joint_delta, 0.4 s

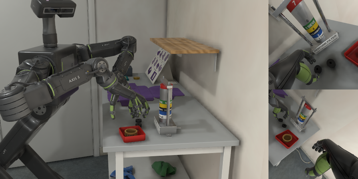R joints 72 76 -58 128 83 -69 21, 410 -248 171, 1 0 -100, 86 52 1, 71, tips 15 4 124, 21 90 126, 4 90 125, -12 90 122, -27 90 109. L joints 102 28 -121 128 46 -83 124, 419 104 38, 4 1 -100, -97 -25 -5, 40, tips 15 -20 124, 24 -74 125, 7 -75 125, -10 -40 66, -22 -39 59. Torso joints 375. Base. Camera 598 -1274 558, -14 95 -27, 99 15 0

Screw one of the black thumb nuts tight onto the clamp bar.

R500500500500500500500499t500500500i500500500m500500500r500500500l500502500 L469490486489463497517491t500495500i500505500m500505500r500500500l500500500 B500500500
